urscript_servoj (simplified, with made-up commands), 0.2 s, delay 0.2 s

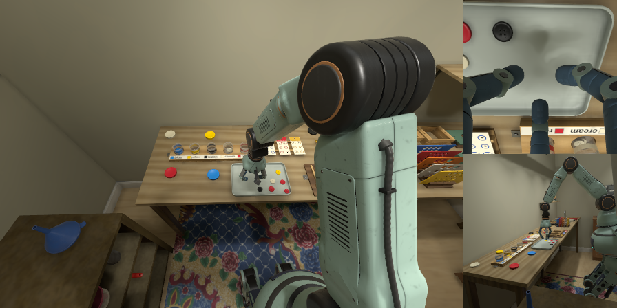R joints -9 28 116 -2 26 -46, 426 70 83, 4 1 -100, 56 83 4, 35, tips 0 -26 146, 22 13 146, -22 13 147. Torso joints 271. Base. Camera 47 201 734, 61 -7 -79, -12 -99 0
servoj([-0.1496, 0.4809, 2.0221, -0.0287, 0.4561, -0.8026])
rq_move(192)
set_thumb([0.000, -0.026, 0.146])
set_index([0.022, 0.013, 0.146])
set_middle([-0.022, 0.013, 0.147])
set_torso([0.271])
set_base([0.000, 0.000, 0.0000])

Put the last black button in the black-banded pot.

servoj([-0.0700, 0.5253, 2.1214, -0.0286, 0.3441, -0.8707])
rq_move(191)
set_index([0.023, 0.013, 0.147])
